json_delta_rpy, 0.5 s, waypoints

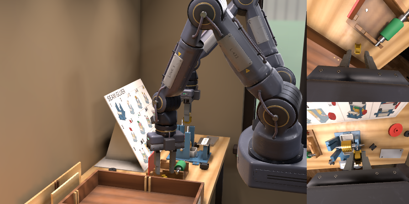R 393 -178 147, 1 0 -100, 0 -100 0, 20. L 394 184 64, 0 0 -100, -84 -55 0, 36. Base. Camera 104 1397 552, 26 -94 -21, -96 -27 2

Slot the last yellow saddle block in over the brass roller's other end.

{"right": {"position": {"x": 0.9, "y": 0.5, "z": -7.6}, "grip": 0.00}, "left": {"position": {"x": 0.7, "y": 0.2, "z": -28.3}}, "base": {"forward": -0.2, "left": -0.1, "turn_left": 0.0}}
